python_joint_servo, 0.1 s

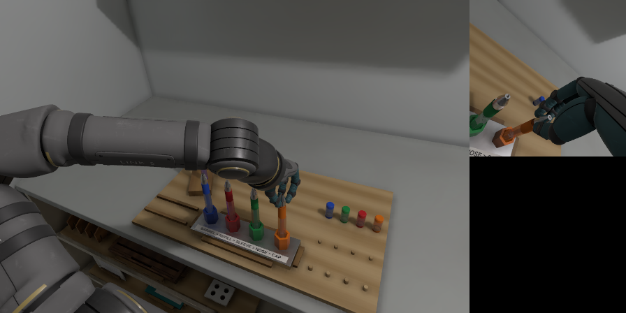R joints 95 -54 62 139 79 52 -56, 399 -79 960, 4 -2 -100, 95 -31 5, 5, tips 12 29 104, 21 45 105, 5 48 105. Torso joints 492. Base. Camera 23 -215 1354, 69 42 -59, 46 -89 -9
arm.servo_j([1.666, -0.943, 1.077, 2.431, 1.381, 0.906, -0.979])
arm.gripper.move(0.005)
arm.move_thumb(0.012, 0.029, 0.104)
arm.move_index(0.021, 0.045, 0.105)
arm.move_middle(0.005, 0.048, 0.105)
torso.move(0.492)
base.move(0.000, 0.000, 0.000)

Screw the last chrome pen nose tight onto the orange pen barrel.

arm.servo_j([1.689, -1.255, 1.152, 2.357, 1.173, 0.942, -0.188])
arm.gripper.move(0.000)
arm.move_thumb(0.014, 0.037, 0.101)
arm.move_index(0.019, 0.041, 0.104)
arm.move_middle(0.005, 0.042, 0.102)
